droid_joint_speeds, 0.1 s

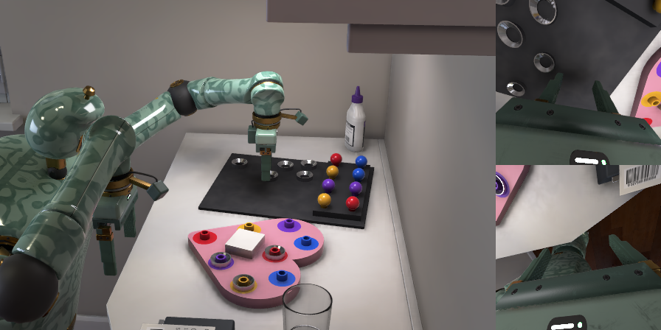R joints 155 48 -81 123 -91 133 -145, 369 -184 160, 0 0 -100, 0 -100 0, 110. L joints 138 54 -95 91 -124 133 -9, 582 328 71, 0 1 -100, 4 -100 -1, 57. Torso joints 100. Base. Camera 713 -1133 808, -11 89 -44, 99 12 -1

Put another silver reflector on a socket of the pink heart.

[0.00, 0.00, 0.00, 0.00, 0.00, 0.00, 0.00, 0.00, 0.19, 0.30, -0.31, -0.37, -0.15, 0.03, -0.74, 0.48, 0.000, 0.000, 0.000, 0.00]
